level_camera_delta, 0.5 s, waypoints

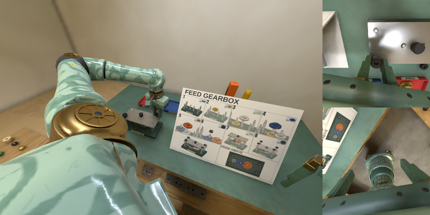R 294 274 41, 0 100 0, 47 0 -88, 110. L -21 424 469, 1 100 1, -81 0 58, 25. Base. Head 62 39. Camera 523, 0 63 78, 100 0 0

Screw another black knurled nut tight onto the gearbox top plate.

R500500500 L500502498500638503475 B500500500
